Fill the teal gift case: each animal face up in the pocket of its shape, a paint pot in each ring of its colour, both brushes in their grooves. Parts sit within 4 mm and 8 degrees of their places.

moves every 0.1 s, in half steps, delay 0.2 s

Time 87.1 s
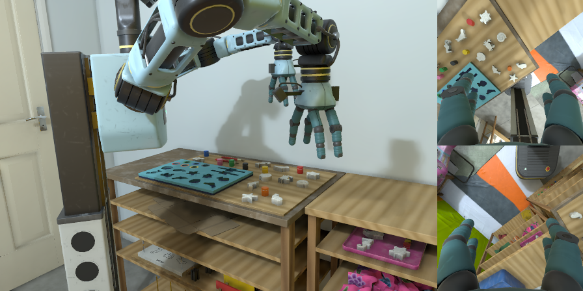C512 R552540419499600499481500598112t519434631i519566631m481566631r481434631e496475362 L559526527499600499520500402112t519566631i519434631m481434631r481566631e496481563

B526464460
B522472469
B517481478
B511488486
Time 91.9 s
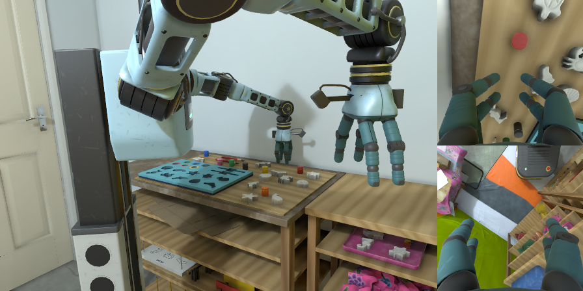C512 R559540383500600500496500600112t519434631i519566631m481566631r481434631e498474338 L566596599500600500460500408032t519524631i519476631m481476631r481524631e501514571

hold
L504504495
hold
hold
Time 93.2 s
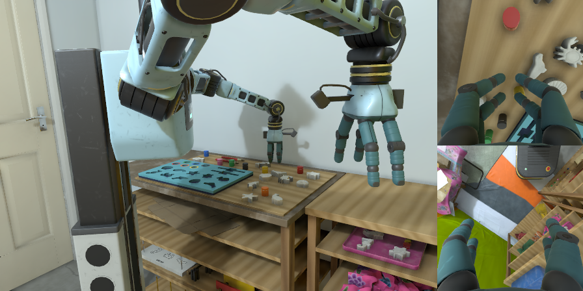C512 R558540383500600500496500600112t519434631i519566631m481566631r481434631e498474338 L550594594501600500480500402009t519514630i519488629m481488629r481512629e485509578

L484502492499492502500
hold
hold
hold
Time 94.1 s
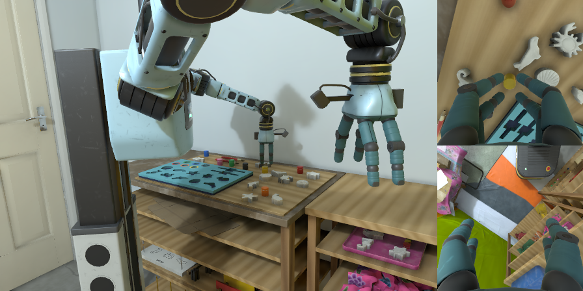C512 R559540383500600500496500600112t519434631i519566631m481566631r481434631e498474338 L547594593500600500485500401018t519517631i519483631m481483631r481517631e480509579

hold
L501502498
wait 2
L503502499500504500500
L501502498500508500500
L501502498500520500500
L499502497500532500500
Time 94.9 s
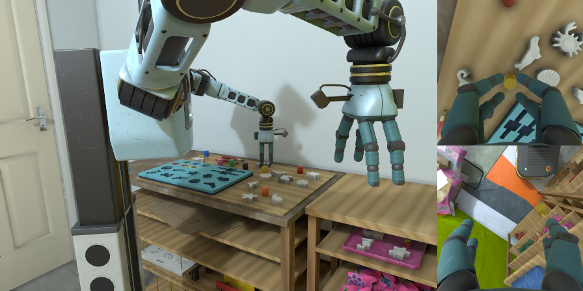C512 R559540383500600500496500600112t519434631i519566631m481566631r481434631e498474338 L547595593500600500484500401018t519517631i519483631m481483631r481517631e480509579

L498502499502546501500
L496502499502552501500
L496502499500552500500
L496502499499544502500
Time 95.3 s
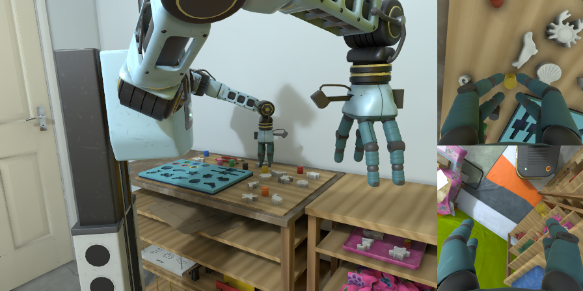C512 R559540383500600500496500600112t519434631i519566631m481566631r481434631e498474338 L546595593500600500458501409018t519517631i519483631m481483631r481517631e479509579

L498502499499532502500
L501502498500518500500
L501502496500508500500
hold
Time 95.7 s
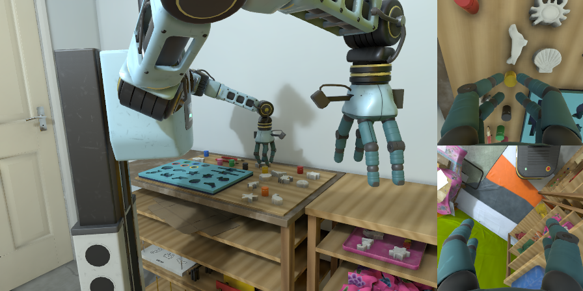C512 R559540383500600500496500600112t519434631i519566631m481566631r481434631e498474338 L545595593500600500440500420018t519517631i519483631m481483631r481517631e478509579

hold
hold
L501512498
L499524497
L501536498
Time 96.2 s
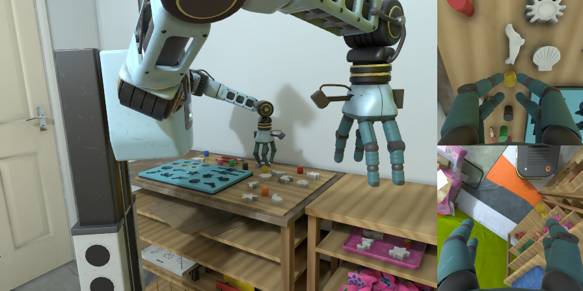C512 R559540383500600500496500600112t519434631i519566631m481566631r481434631e498474338 L545595593500600500438500421018t519517631i519483631m481483631r481517631e478509579

L501540498t500495500i500505500m500505500r500495500
L503530497
L501518496t500495500i500505500m500505500
Lt500495500i500505500m500505500r500495500
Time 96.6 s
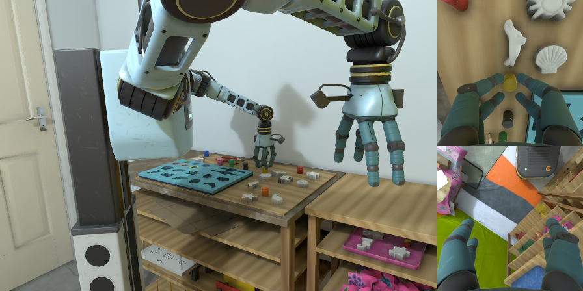C512 R559540383500600500496500600112t519434631i519566631m481566631r481434631e498474338 L545601593500600500438500421015t519515631i519484631m481484631r481516631e481511579

L501504498t500495500i500505500m500505500r500495500
Lt500495500i500505500m500505500r500495500
Lt500495500i500505500m500505500r500495500
Lt500496500i500505500m500505500r500495500
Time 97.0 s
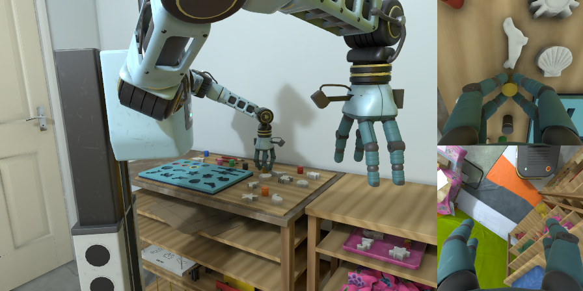C512 R559540383500600500496500600112t519434631i519566631m481566631r481434631e498474338 L545602593500600500438500421003t519509631i519490631m481490631r481510631e481511579

L503500497t500498499i500503499m500503499r500497499
L503490497t500494497i500509496m500509496r500492496
L501476498t500490495i500514493m500514493r500487493
L489452501500494500500i500514493r500486493
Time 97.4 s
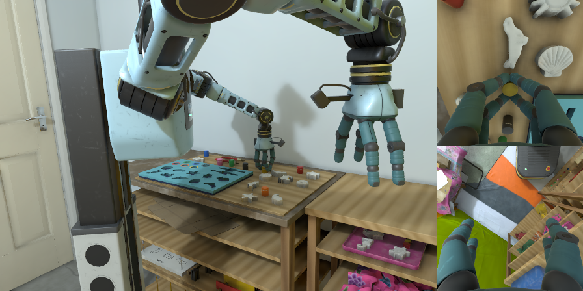C512 R559540383500600500496500600112t519434631i519566631m481566631r481434631e498474338 L545602593500600500438500421000t519506631i519493631m481493631r481507631e481511579

L473438505500484500500r500487494
L442448514500464500500
L412470523500446500500
L386488531499432502500e382504493
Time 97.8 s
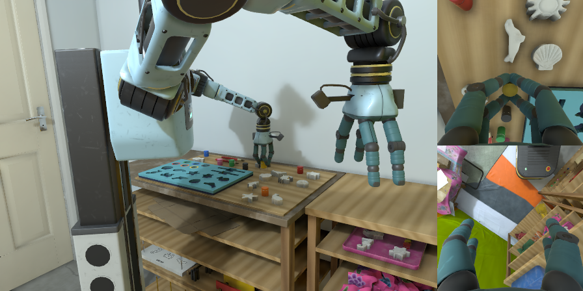C512 R559540383500600500496500600112t519434631i519566631m481566631r481434631e498474338 L540592594501600500447500415000t519505631i519494631m481494631r481505630e472509580

L372498534499424502500
L366502534499420502500
L364504534499418502500
L363502536499418502500e391496460
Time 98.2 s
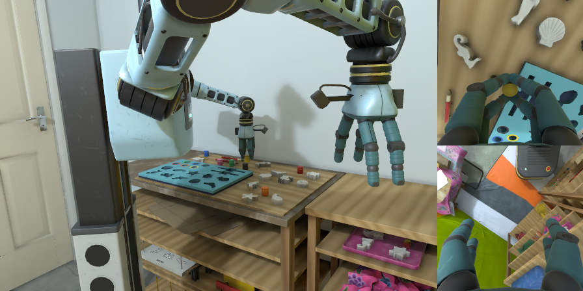C512 R558540383500600500496500600112t519434631i519566631m481566631r481434631e498474338 L520590600501600500484500401000t519505631i519494631m481494631r481505630e450509578

L365502536499420502500e399500455
L365502536499420502500e409498452
L366502534499420502500e418498449
L374506533499426502500e435500455
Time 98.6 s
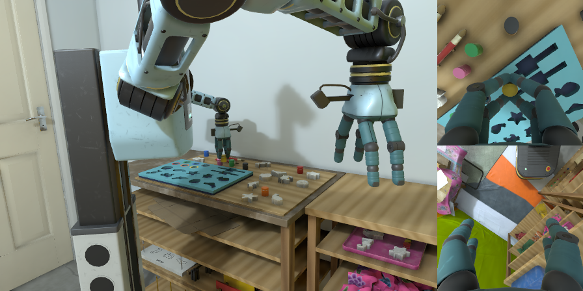C512 R558540383500600500496500600112t519434631i519566631m481566631r481434631e499474338 L491590607501600500541500409000t519505631i519494631m481494631r481505630e431508570

L391510528499434502500e448502459
L423522520501452503500
L454528510501472503500
L482526504501488503500
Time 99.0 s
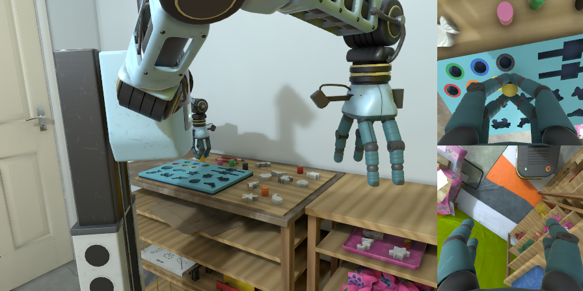C512 R558540383500600500496500600112t519434631i519566631m481566631r481434631e499474339 L472591612501600499573499432000t519505631i519494631m481494631r481505630e421508562

L496518501
L501510498
L501504496500500500500
hold
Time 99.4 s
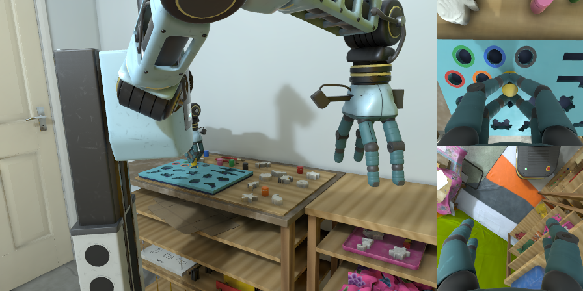C512 R559540383500600500496500600112t519434631i519566631m481566631r481434631e499474339 L468596614500600500579500438000t519505631i519494631m481494631r481505630e421509562

L503500497
hold
hold
hold
hold
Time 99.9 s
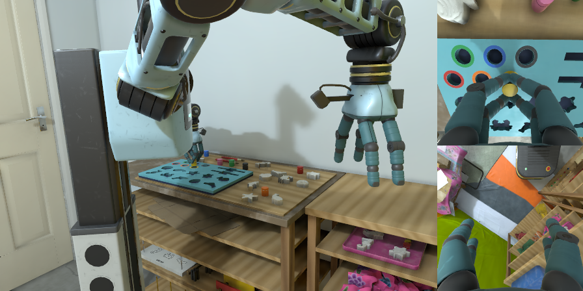C512 R559540383500600500496500600112t519434631i519566631m481566631r481434631e499474339 L468596614500600500579500438000t519505631i519494631m481494631r481505630e421509562

L504500495
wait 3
L501502496
L501506496
L501514496
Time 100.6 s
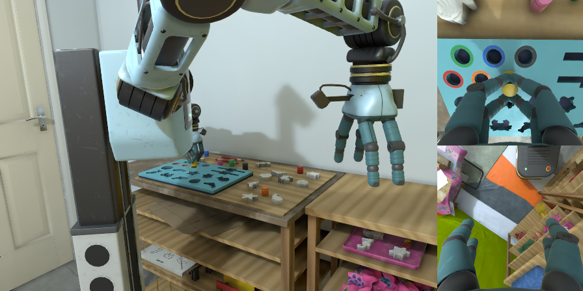C512 R559540383500600500496500600112t519434631i519566631m481566631r481434631e499474339 L468596613500600500579500438000t519505631i519494631m481494631r481505630e421509562

L501520496
L501520496
L501516496
L503510497
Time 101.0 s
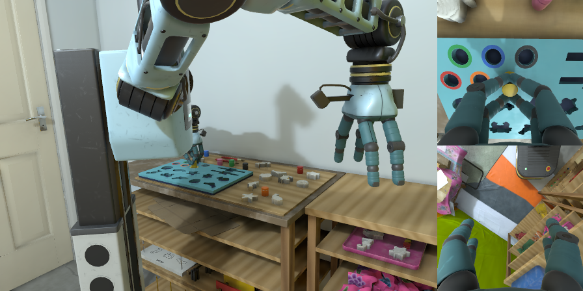C512 R559540383500600500496500600112t519434631i519566631m481566631r481434631e499474339 L468598613500600500579500438000t519505631i519494631m481494631r481505630e422509562

hold
hold
hold
Lt500493497i500511495m500511495r500490495
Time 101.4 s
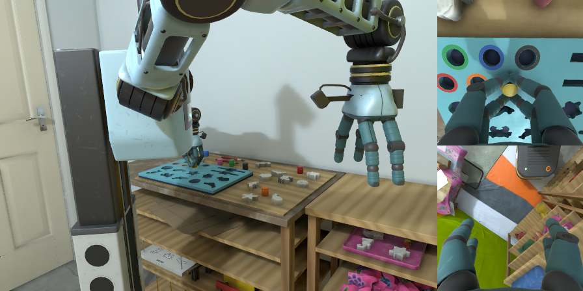C512 R559540383500600500496500600112t519434631i519566631m481566631r481434631e499474338 L468600613500600500579500438000t519505631i519494631m481494631r481505630e422510563

L501500498t500500499i500503498m500503498r500498498
Lt500508500i500494500m500494500r500507500
Lt500510500i500491500m500490500r500510500
Lr500508501
Li500493501m500493501
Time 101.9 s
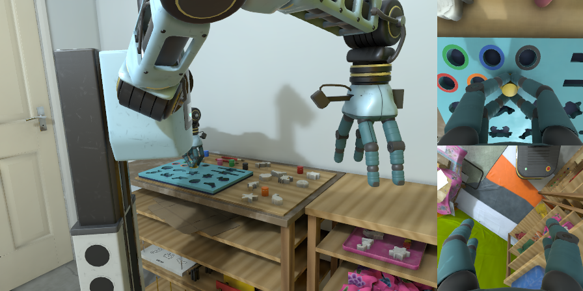C512 R559540383500600500496500600112t519434631i519566631m481566631r481434631e499474339 L468600613500600500579500438005t519511631i519490631m481490631r481510630e422510563

Li500497500m500497500
Lm500499500
Lr500501500
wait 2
L503490497
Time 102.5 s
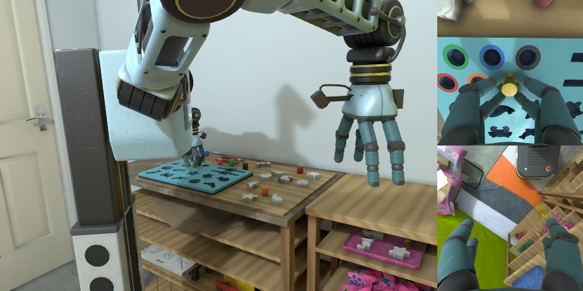C512 R559540383500600500496500600112t519434631i519566631m481566631r481434631e499474339 L468600613500600500579500438015t519515631i519484631m481484631r481515631e422510563

L506480494t500506500i500494500m500494500r500507500e494506494
L520466486500498500500t500516500i500485500m500485500r500516500
L541460474
L570468456
L597482438500498500500i500495500m500495500e526502522
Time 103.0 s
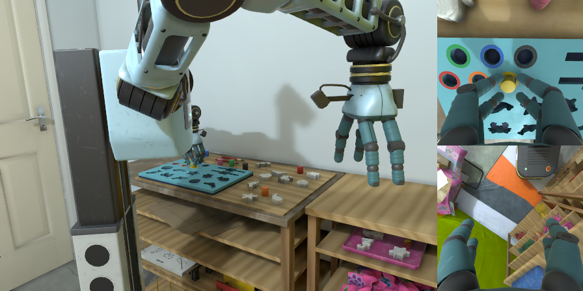C512 R558540383500600500496500600112t519434631i519566631m481566631r481434631e499474338 L471595611500600500579500439038t519528631i519474631m481474631r481527631e421509562

L618494428500496500500e538508530
L626500423e551512536
L628502421500496500500e564510541
L629502420500496500500e576506543
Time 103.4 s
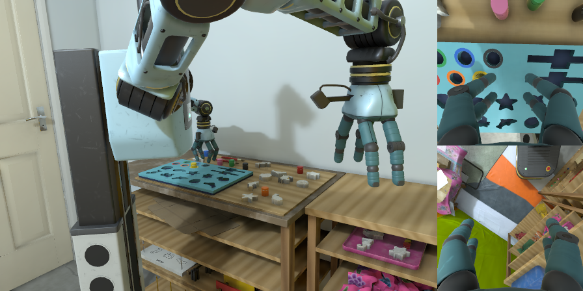C512 R559540383500600500496500600112t519434631i519566631m481566631r481434631e499474339 L487592602500600500580500440046t519531631i519469631m481469631r481531631e428509568

L627500419500496500500e586508540
L627500419498496499500e593506536
L628500421498496499500e602502531
L628502421499496497500e608498524
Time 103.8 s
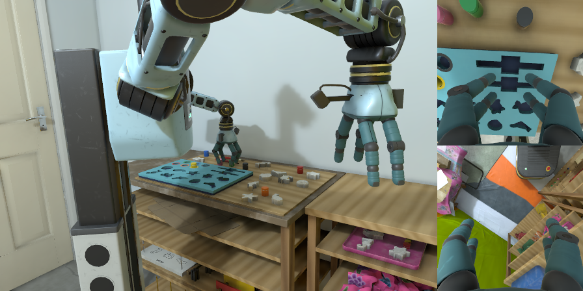C512 R559540383500600500496500600112t519434631i519566631m481566631r481434631e499474338 L511592588499600501582501442046t519531631i519469631m481469631r481531631e445510576

L628502421501496498500
L627502419
L627500419500496500500
L629502420
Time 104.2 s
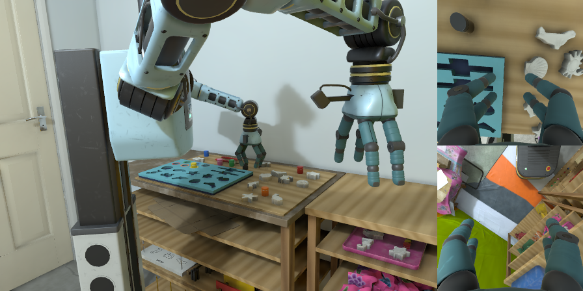C512 R559540383500600500496500600112t519434631i519566631m481566631r481434631e498474338 L534592574499600500583501444046t519531631i519469631m481469631r481531631e470509580

L628504421499496497500e622492470
L626508423
L613512431501496498500
L594520441
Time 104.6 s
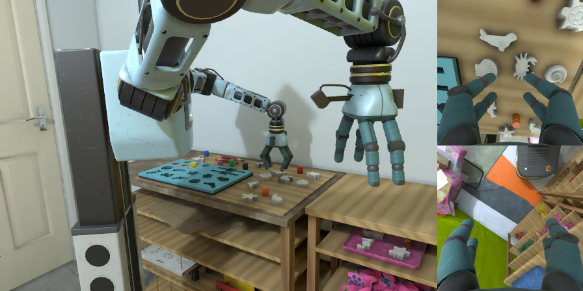C512 R559540383500600500496500600112t519434631i519566631m481566631r481434631e498474338 L561593558499600500584501446046t519531631i519469631m481469631r481531631e495508574

L566518461
L537514479
L517508493
hold
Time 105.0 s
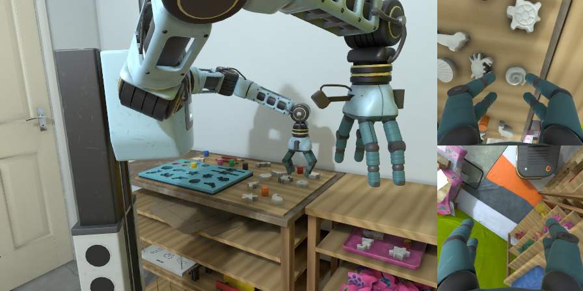C512 R559540383500600500496500600112t519434631i519566631m481566631r481434631e498474338 L574595550499600500585501448046t519531631i519469631m481469631r481531631e509510566

L503504499
hold
hold
hold
